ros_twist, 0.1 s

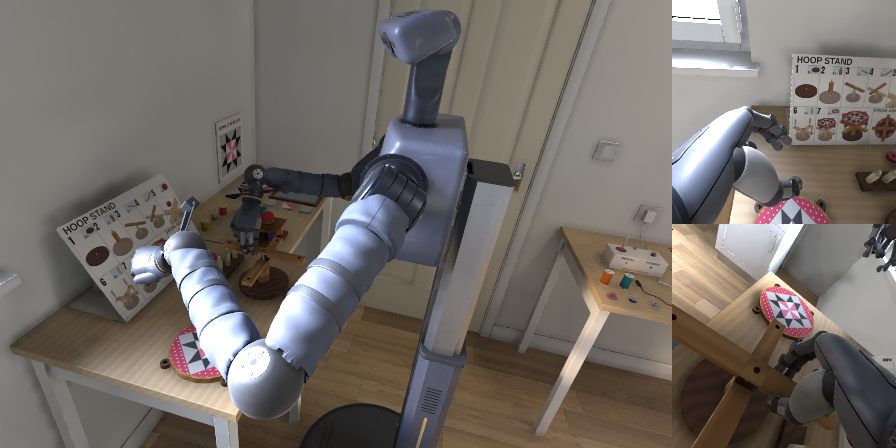R 485 -116 985, -7 1 -100, -6 100 1, 25, tips 15 26 124, 24 66 125, 6 65 125, -11 42 56, -22 42 51. L 539 212 1111, 17 -62 -77, -97 -26 -1, 42, tips 15 -18 124, 24 -75 125, 6 -75 125, -10 -40 66, -21 -39 59. Base. Camera 23 831 1650, 19 -86 -48, -96 -26 8

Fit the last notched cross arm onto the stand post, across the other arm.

right_twist: {linear: {x: 0.004, y: 0.000, z: -0.042}, angular: {x: 0.01, y: 0.05, z: -0.01}}
right_gripper: {position: 0.010}
right_thumb: {thumb_x: 0.000, thumb_y: 0.000, thumb_z: 0.000}
right_index: {index_x: 0.000, index_y: 0.000, index_z: 0.000}
right_middle: {middle_x: 0.000, middle_y: 0.000, middle_z: 0.000}
right_ring: {ring_x: 0.000, ring_y: 0.000, ring_z: 0.000}
right_little: {little_x: 0.000, little_y: 0.000, little_z: 0.000}
left_twist: {linear: {x: 0.000, y: 0.000, z: 0.000}, angular: {x: 0.00, y: 0.00, z: 0.00}}
left_gripper: {position: 0.042}
left_thumb: {thumb_x: 0.000, thumb_y: 0.000, thumb_z: 0.000}
left_index: {index_x: 0.000, index_y: 0.000, index_z: 0.000}
left_middle: {middle_x: 0.000, middle_y: 0.000, middle_z: 0.000}
left_ring: {ring_x: 0.000, ring_y: 0.000, ring_z: 0.000}
left_little: {little_x: 0.000, little_y: 0.000, little_z: 0.000}
cmd_vel: {linear: {x: 0.000, y: 0.000}, angular: {z: 0.00}}
